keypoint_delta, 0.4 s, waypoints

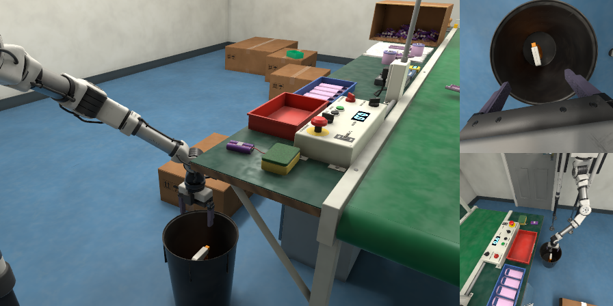R -107 761 973, 0 100 1, 83 1 -55, 110. Camera 1167, 1 47 89, 100 -1 0

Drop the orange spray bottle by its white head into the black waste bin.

R493453504498501501505499495
